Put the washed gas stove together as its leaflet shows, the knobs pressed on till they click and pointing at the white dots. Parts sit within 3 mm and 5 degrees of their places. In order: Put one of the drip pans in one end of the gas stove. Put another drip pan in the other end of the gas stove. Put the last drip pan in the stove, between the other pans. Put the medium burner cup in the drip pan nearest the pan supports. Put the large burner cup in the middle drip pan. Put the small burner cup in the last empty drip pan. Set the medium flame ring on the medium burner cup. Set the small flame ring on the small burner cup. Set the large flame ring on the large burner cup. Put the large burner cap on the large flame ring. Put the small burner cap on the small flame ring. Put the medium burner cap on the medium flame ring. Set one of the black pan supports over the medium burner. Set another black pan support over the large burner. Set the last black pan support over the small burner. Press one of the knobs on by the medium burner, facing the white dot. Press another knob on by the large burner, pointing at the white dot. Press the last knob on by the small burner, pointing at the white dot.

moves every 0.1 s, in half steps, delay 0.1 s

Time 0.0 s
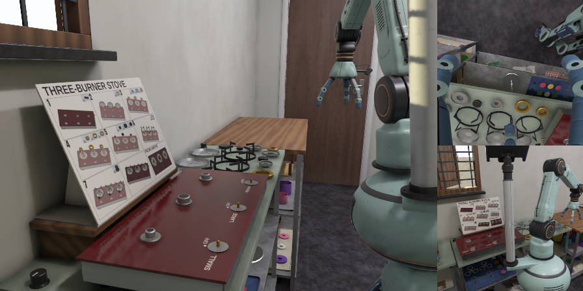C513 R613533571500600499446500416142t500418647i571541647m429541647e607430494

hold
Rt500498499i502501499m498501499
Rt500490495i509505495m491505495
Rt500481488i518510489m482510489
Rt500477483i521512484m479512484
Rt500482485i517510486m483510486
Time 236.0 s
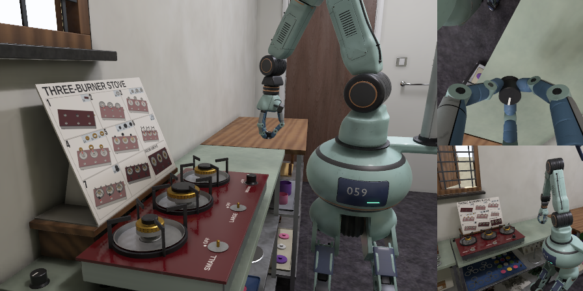C513 R545562562496600504403496522021t500482646i516509646m484510645e583429519

B574501501
B575500501
B573500500
B572500500
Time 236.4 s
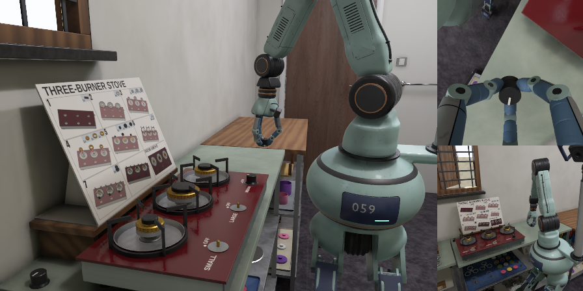C513 R537562530496600504403495522021t500482646i516509646m484510645e576429488

B570500501
B569500501
B566500500
B564500500
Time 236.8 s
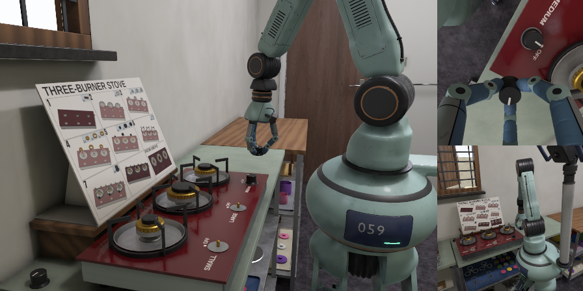C513 R529562501496600504403496522021t500482646i516509646m484510645e568429459

B561500500
B556500501
B552500501
B548500500
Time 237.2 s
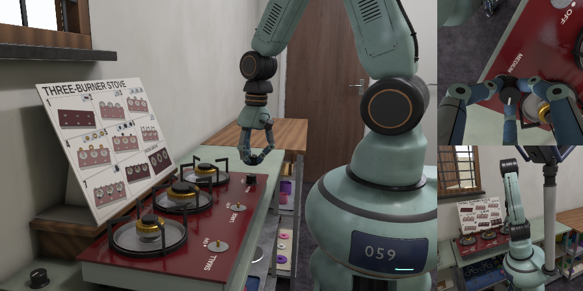C513 R523562475496600504402496522021t500482646i516509646m484510645e562429434

B544500500
B539500500
B534500500
B529500500
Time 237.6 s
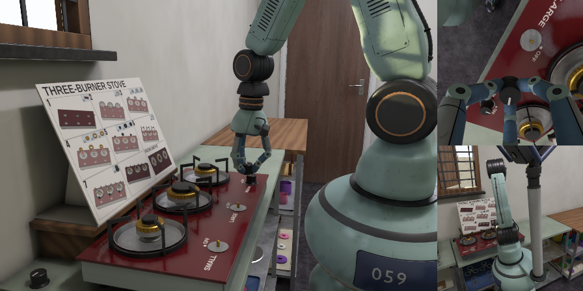C513 R518562457496600504402496522021t500482646i516509646m484510645e558429417

Rt500524486i473480479m526481481 B524500500
B519500500
B513500500
B508500501
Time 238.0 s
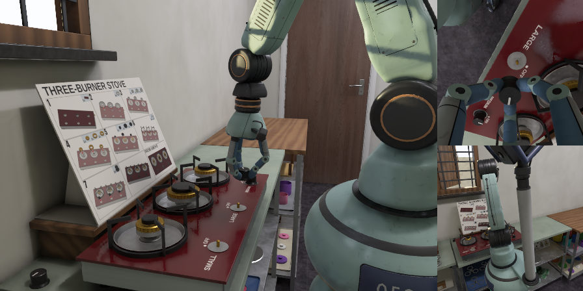C513 R516562448496600504402496522021t500482646i516509646m484510645e556429410

hold
hold
hold
hold
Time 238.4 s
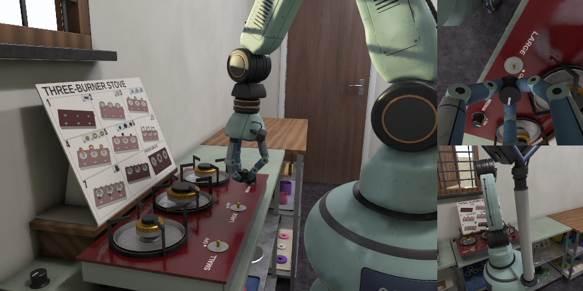C513 R516562447496600504402496522021t500482646i516509646m484509645e556429408

hold
R500498500
R500496500
R500496500
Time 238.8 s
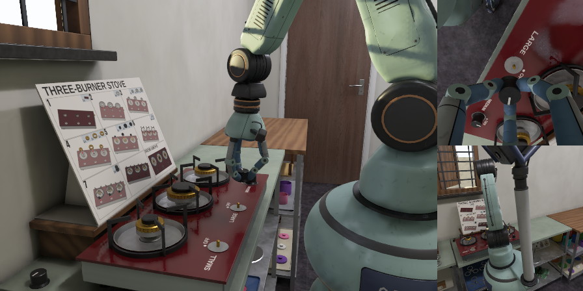C513 R516562447496600504402496522021t500482646i516509646m484509645e556429408

R500496500
R500494500m525481481
R500492500
R500490500
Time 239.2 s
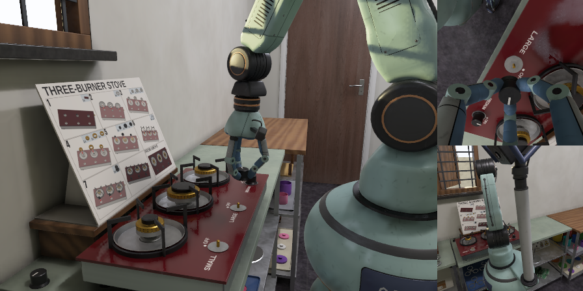C513 R516560447496600504402495522021t500481646i516509646m484509645e557429407

R500492500500496500500
R498496499499478497500
R497500497499454497500
R497506497499434497500
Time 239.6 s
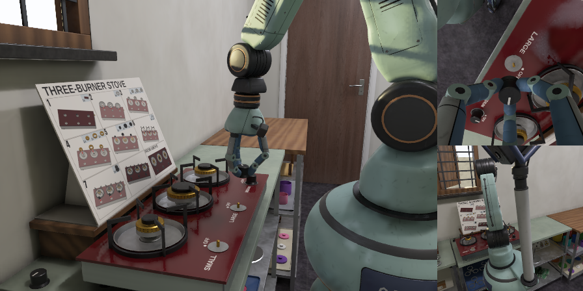C513 R516559446497600503401497510021t500481646i516509646m484509645e557429407

R497508497497422497500
R494510498496418499500
R494512498498418499500
R497514497498432499500
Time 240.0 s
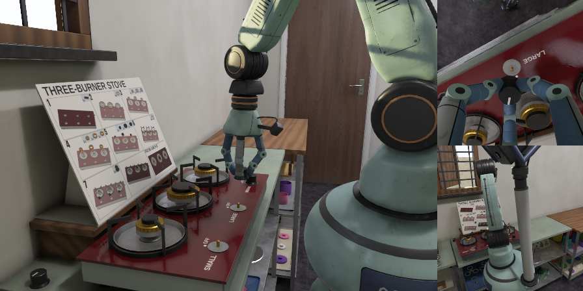C513 R515561446497600499411497454021t500481646i516509646m484509645e555430409

R499514497498446499500
R498516499498460499500
R498518499499472502500
R498518499499480502500
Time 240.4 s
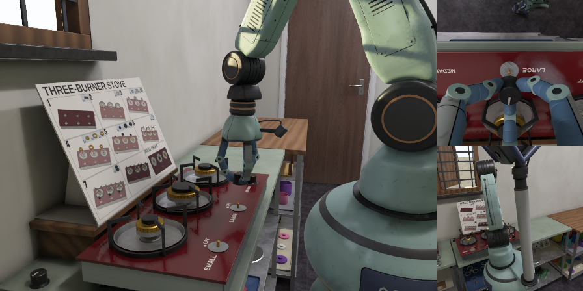C513 R514564445499600497433497426021t500481646i516509646m484509645e552431411

R500516500500488500500
R500516500500492500500
R498514499
R501512498500498500500
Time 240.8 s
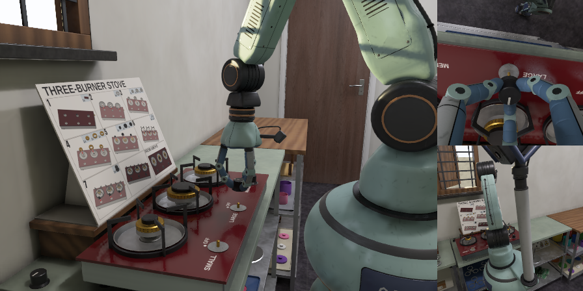C513 R514568445498600496442496419021t500481646i516509646m484509645e549433413

R500512500500498500500
R500512500i474481480m524481482
R500512500
R500510500
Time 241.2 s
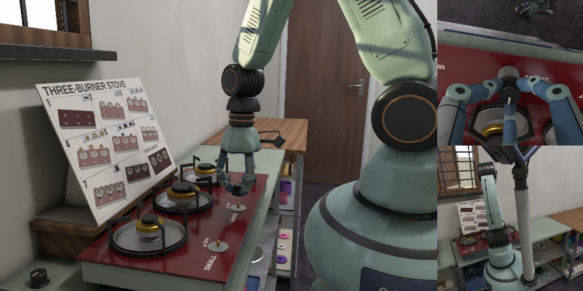C513 R514570445499600496443496418021t500481646i516509646m483509645e547434414

R500508500
R500506500
R500506500
R500504500
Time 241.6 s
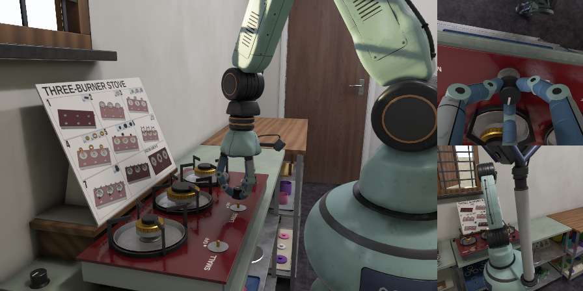C513 R514572445499600496443496418021t500481646i516509646m483509645e545435416

R500504500
hold
R500502500
R500502500
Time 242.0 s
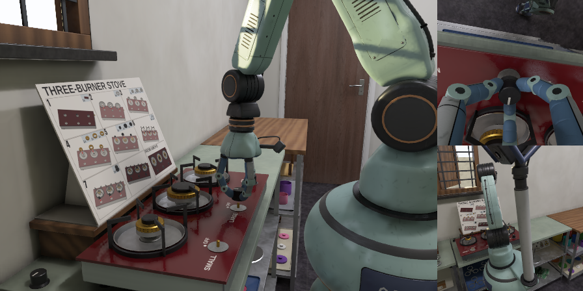C513 R514573445499600496443496418021t500481646i516509646m483509645e545435416

hold
hold
Rt500527484i472480479m526480481
R498504499t500528483i471479477m527480479
R498506499t500527483
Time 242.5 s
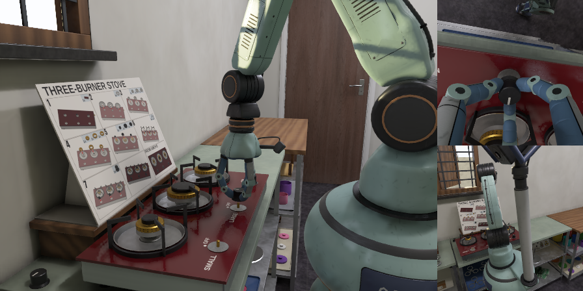C513 R514574445499600496443496418021t500481646i516509646m483509645e544435416

R498506499
R500508500
R500508500
R500510500
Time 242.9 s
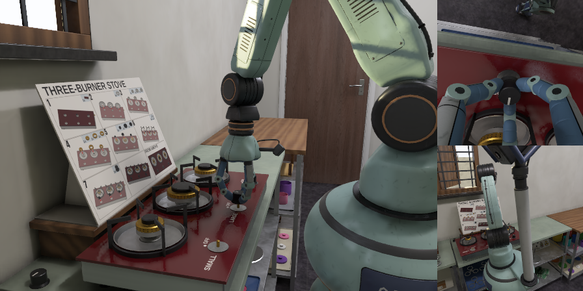C513 R514575445499600496443496418021t500481646i516509646m483509645e543436417

R500510500
R500510500
R500512500
R500512500
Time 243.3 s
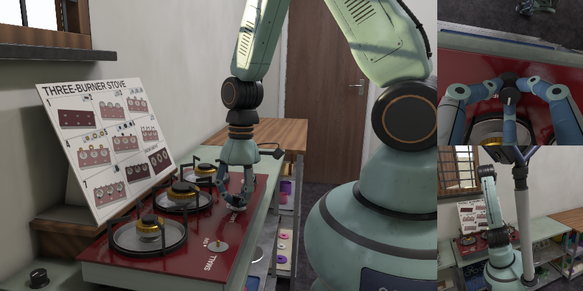C513 R514578445499600496443496418021t500481646i516509646m483509645e541437418

R500510500
R500510500
R500512500
R500514500
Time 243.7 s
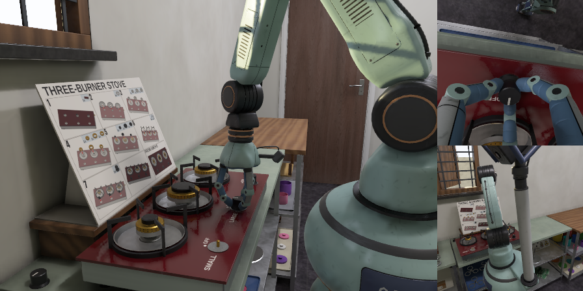C513 R514579445498600496443496418021t500482645i516509646m484509645e540438419

R500518500
R502522501t500526485i468482476m531483478
R502524501
R499500502500500500500
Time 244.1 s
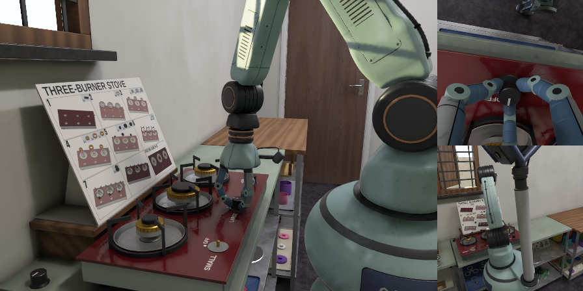C513 R514579445498600497443496418021t500482645i515509645m483509645e540438419

hold
hold
R500502500
hold
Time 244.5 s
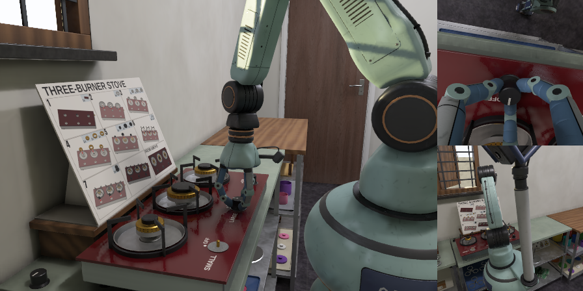C513 R514579445498600496443496418021t500482645i515509645m484510645e540438419

hold
hold
R500502500499498497500
R500500500
hold
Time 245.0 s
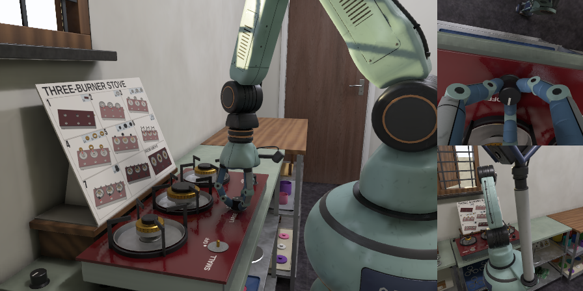C513 R514579445499600496444496418021t500482645i515509645m484510645e540438419

R500498500t500524487i471482478m528483480
Rt500519491i477485485m522486486
Rt500520490i476485484m523485485
Rt500522489i474484482m525485483
R502498501
Rt500521490i476485484m523486485
Rt500523487i473483480m526484481
Rt500519490i477486485m522486486
R500500500t500507497i492495496m508495496
Rt500499500i501500500m499500500
Rt500497500i503502500m498502500
Rt500495500i504502500m496502500
